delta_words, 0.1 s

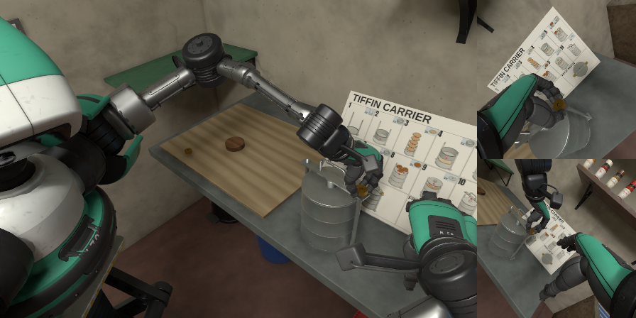R 221 428 320, 14 92 36, 34 -39 86, 96, tips 15 -12 123, 21 106 124, 4 106 125, -13 107 122, -28 104 102. L 211 500 523, 3 100 3, -88 4 -48, 18, tips 16 -30 124, 24 -64 126, 6 -62 124, -9 -41 58, -21 -40 52. Base. Camera 706, -6 60 80, 99 10 0

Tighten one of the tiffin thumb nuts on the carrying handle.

R right 0 tipaway 0t500500500i500500500r500500500 L down 1 away 1 tipnear 1 cw 29 close 15t500483495i498512496m500505498r499499499l500499499 B500500500
